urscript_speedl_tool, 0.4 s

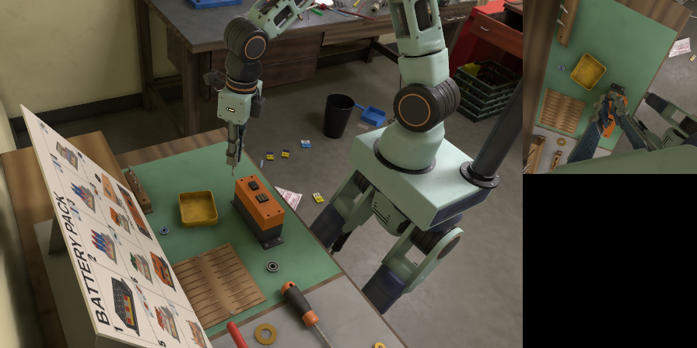R 5 633 756, -1 100 -2, 36 2 93, 8. Base. Camera 795, 7 67 74, 99 -11 0

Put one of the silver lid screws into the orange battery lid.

speedl(in_tool([-0.086, 0.044, -0.023, 0.01, -0.02, -1.03]), a=5)
rq_move(255)
set_base([0.000, 0.000, 0.000])
